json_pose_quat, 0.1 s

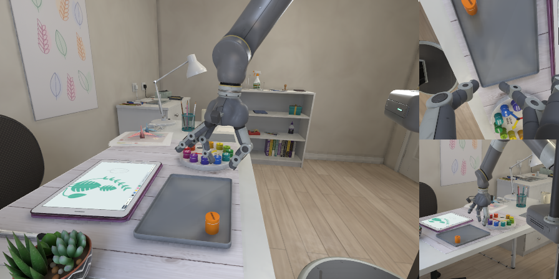R 549 240 100, 5 0 -100, 100 8 5, 42, tips 0 -34 176, 30 124 157, 0 32 178, -30 122 160. Base. Camera 323 730 323, 46 -84 -30, -87 -49 3
{"arm": {"position": [0.549, 0.240, 0.100], "rotation": [0.018, 0.677, 0.735, 0.019], "gripper": 0.042, "thumb": [0.000, -0.034, 0.176], "index": [0.030, 0.124, 0.157], "middle": [0.000, 0.032, 0.178], "ring": [-0.030, 0.122, 0.160]}, "base": [0.000, 0.000, 0.000]}

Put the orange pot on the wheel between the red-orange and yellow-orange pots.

{"arm": {"position": [0.531, 0.289, 0.099], "rotation": [0.017, 0.677, 0.736, 0.019], "thumb": [0.000, -0.033, 0.176], "ring": [-0.030, 0.126, 0.156]}}
